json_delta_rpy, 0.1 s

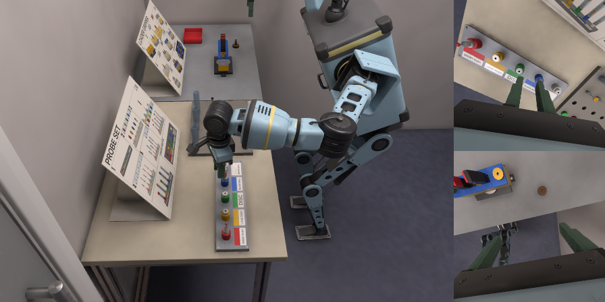R 380 -440 218, 0 0 -100, 0 -100 0, 110. L 528 502 121, 1 1 -100, 31 -95 0, 25. Base. Camera 516 1237 935, -1 -71 -70, -100 2 0

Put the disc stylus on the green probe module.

{"left": {"position": {"x": 2.6, "y": -23.0, "z": -3.9}, "rotation": {"roll": 0.0, "pitch": 0.0, "yaw": -1.7}}}
